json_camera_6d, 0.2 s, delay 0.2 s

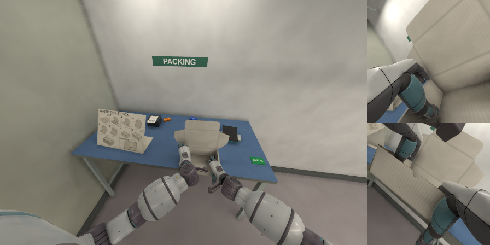R 188 334 843, -5 51 86, -11 -86 50, 119, tips 21 -14 151, 30 126 154, 6 131 154. L -1 226 863, -12 33 94, 21 93 -30, 82, tips 21 -7 153, 29 -110 155, 6 -110 154. Base. Head 17 36. Camera 1551, 0 -82 -58
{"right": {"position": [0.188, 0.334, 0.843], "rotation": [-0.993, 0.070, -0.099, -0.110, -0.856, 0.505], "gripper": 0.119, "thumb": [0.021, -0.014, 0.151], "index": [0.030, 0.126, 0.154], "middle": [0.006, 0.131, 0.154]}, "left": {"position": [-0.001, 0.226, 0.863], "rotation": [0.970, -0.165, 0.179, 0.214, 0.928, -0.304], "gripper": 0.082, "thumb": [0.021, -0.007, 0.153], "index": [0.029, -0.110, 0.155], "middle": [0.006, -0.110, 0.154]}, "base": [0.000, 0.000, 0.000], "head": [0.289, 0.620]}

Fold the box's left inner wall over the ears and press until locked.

{"right": {"position": [0.190, 0.349, 0.850], "rotation": [-0.993, 0.065, -0.096, -0.108, -0.821, 0.561], "gripper": 0.107, "thumb": [0.021, -0.014, 0.151], "index": [0.029, 0.112, 0.158], "middle": [0.006, 0.120, 0.156]}, "left": {"position": [-0.005, 0.232, 0.871], "rotation": [0.986, -0.101, 0.129, 0.136, 0.945, -0.297], "gripper": 0.082, "thumb": [0.021, -0.007, 0.153], "index": [0.030, -0.108, 0.154], "middle": [0.006, -0.110, 0.154]}, "base": [0.000, 0.000, 0.000], "head": [0.289, 0.620]}
